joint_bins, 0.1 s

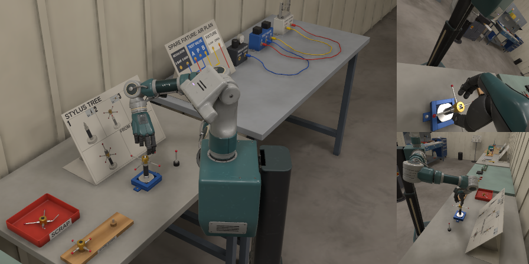R joints 27 96 -40 88 -52 96 61, 320 -473 155, -1 0 -100, -35 94 0, 37, tips 15 20 124, 24 71 125, 6 73 126, -10 42 59, -22 41 53. Torso joints 771. Base. Camera 73 1217 1314, 3 -84 -54, -100 -4 1

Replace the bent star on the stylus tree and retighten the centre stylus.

126 132 125 121 120 139 99 113 128 128 128 128 128 128 128 128 128 128 128 128 128 128 128 128 128 128 128
